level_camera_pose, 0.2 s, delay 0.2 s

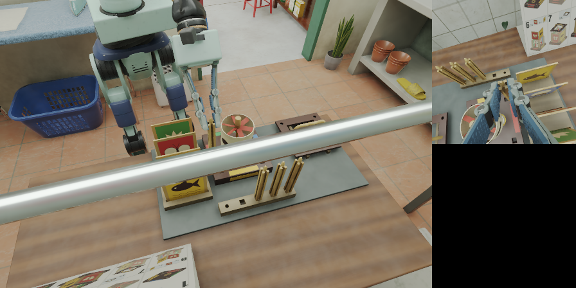R -19 408 404, 18 76 -62, -96 1 -26, 15. Camera 1434, -1 77 63, 100 1 0
R495602351518576438404501474015

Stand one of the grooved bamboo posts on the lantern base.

R494603373517577438403500474000
